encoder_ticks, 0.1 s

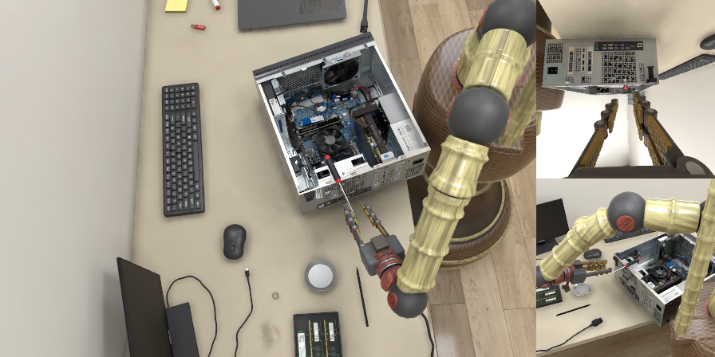R joints -78 39 41 60 -41 99 152, 312 443 228, 50 -79 -36, 84 54 -1, 31. Torso joints 260. Camera 274 943 1541, 19 -38 -90, -97 -21 -12
1163,2487,2509,2729,1576,3176,3776,31,260

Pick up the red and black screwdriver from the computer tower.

1195,2382,2536,2794,1609,3081,3755,34,260
